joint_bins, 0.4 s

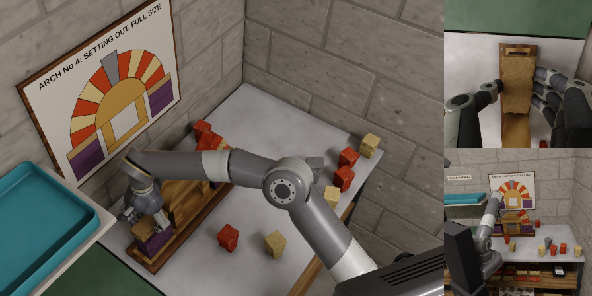R joints -15 51 39 66 -54 85 -2, 616 410 179, 0 4 -100, 87 49 2, 50, tips 0 -38 175, 30 36 178, 0 36 178, -30 36 178. Torso joints 734. Base. Camera -118 476 1376, 59 -25 -77, -40 -92 -1

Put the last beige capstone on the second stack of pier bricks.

129 130 127 133 128 119 133 59 128 128 128 128 128 128 128 128 128 128 128 128 128 128 128 128
